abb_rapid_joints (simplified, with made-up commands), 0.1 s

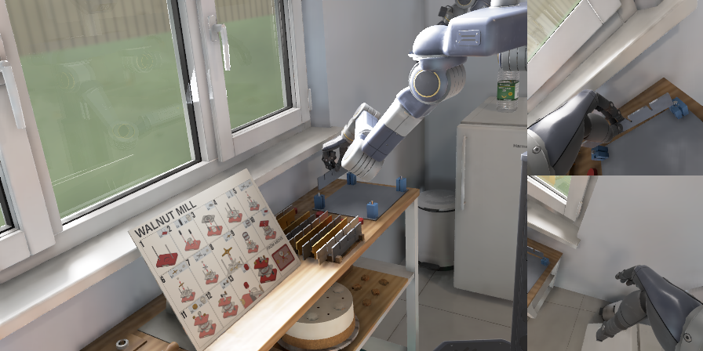R joints 75 84 -49 101 77 -96 18, 460 -375 422, 0 0 -100, 100 0 0, 96, tips 15 -12 123, 21 106 124, 4 106 125, -13 107 122, -28 104 102. L joints 6 44 -61 73 -1 -78 67, 593 28 109, 10 3 -99, -97 -24 -10, 0, tips 15 -40 124, 24 -53 125, 6 -54 125, -10 -42 56, -22 -42 51. Torso joints 617. Base. Camera -590 1290 706, 74 -59 -33, -65 -75 -10
T_ROB_R: MoveAbsJ [74.5,84.3,-49.4,100.6,77.1,-96.2,18.5], v10, fine, tool0;
T_ROB_R: g_MoveTo 96.0;
T_ROB_R: Set_thumb [14.9,-12.0,123.1];
T_ROB_R: Set_index [21.1,105.6,124.2];
T_ROB_R: Set_middle [3.9,106.3,125.3];
T_ROB_R: Set_ring [-12.6,106.7,121.6];
T_ROB_R: Set_little [-28.1,104.4,102.2];
T_ROB_L: MoveAbsJ [6.4,44.2,-61.2,72.9,-1.4,-78.0,67.1], v10, fine, tool0;
T_ROB_L: g_MoveTo 0.0;
T_ROB_L: Set_thumb [15.0,-40.0,124.4];
T_ROB_L: Set_index [24.3,-53.3,125.5];
T_ROB_L: Set_middle [6.4,-54.4,125.1];
T_ROB_L: Set_ring [-10.4,-42.0,56.0];
T_ROB_L: Set_little [-21.9,-41.6,51.2];
Set_torso [616.8];
Set_base [0.0,0.0,0.0];

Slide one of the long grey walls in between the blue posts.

T_ROB_R: MoveAbsJ [74.6,84.3,-49.4,100.5,77.1,-96.2,18.4], v10, fine, tool0;
T_ROB_L: MoveAbsJ [6.4,43.9,-61.3,72.8,-1.6,-77.6,67.2], v30, fine, tool0;
T_ROB_L: Set_thumb [16.0,-49.9,120.8];
T_ROB_L: Set_index [22.3,-49.0,124.2];
T_ROB_L: Set_middle [6.0,-50.4,123.3];
T_ROB_L: Set_ring [-10.7,-42.3,55.7];
T_ROB_L: Set_little [-21.2,-40.8,51.9];
Set_base [0.0,0.1,0.0];
